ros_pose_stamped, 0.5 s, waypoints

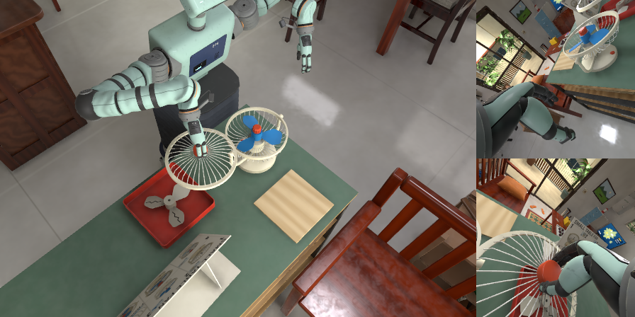R 461 -323 255, 0 -1 -100, 88 -48 1, 37, tips 13 13 105, 18 62 106, 3 62 105. L 412 232 221, 0 0 -100, -86 52 0, 58, tips 13 -4 105, 17 -75 106, 3 -75 105. Base. Camera 1000 -688 1230, -38 37 -85, 69 72 1
right_pose: {position: {x: 0.4606, y: -0.3235, z: 0.2547}, orientation: {x: 0.861, y: 0.509, z: 0.000, w: 0.003}}
right_gripper: {position: 0.0368}
right_thumb: {thumb_x: 0.0126, thumb_y: 0.0130, thumb_z: 0.1045}
right_index: {index_x: 0.0179, index_y: 0.0625, index_z: 0.1056}
right_middle: {middle_x: 0.0028, middle_y: 0.0624, middle_z: 0.1054}
left_pose: {position: {x: 0.4123, y: 0.2317, z: 0.2211}, orientation: {x: 0.491, y: -0.871, z: -0.002, w: 0.000}}
left_gripper: {position: 0.0580}
left_thumb: {thumb_x: 0.0128, thumb_y: -0.0040, thumb_z: 0.1046}
left_index: {index_x: 0.0174, index_y: -0.0746, index_z: 0.1058}
left_middle: {middle_x: 0.0033, middle_y: -0.0747, middle_z: 0.1050}
base: {forward: 0.0000, left: 0.0000, turn_left: 0.000}

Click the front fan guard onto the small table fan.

right_pose: {position: {x: 0.4764, y: -0.1997, z: 0.2555}, orientation: {x: 0.781, y: 0.624, z: 0.000, w: 0.001}}
right_gripper: {position: 0.0218}
right_thumb: {thumb_x: 0.0142, thumb_y: 0.0440, thumb_z: 0.0956}
right_index: {index_x: 0.0170, index_y: 0.0429, index_z: 0.1004}
right_middle: {middle_x: 0.0034, middle_y: 0.0510, middle_z: 0.1021}
left_pose: {position: {x: 0.4122, y: 0.2319, z: 0.2211}, orientation: {x: 0.491, y: -0.871, z: -0.001, w: 0.000}}
left_gripper: {position: 0.0583}
left_thumb: {thumb_x: 0.0134, thumb_y: -0.0039, thumb_z: 0.1047}
left_index: {index_x: 0.0175, index_y: -0.0750, index_z: 0.1060}
left_middle: {middle_x: 0.0036, middle_y: -0.0751, middle_z: 0.1052}
base: {forward: 0.0000, left: -0.0002, turn_left: 0.000}
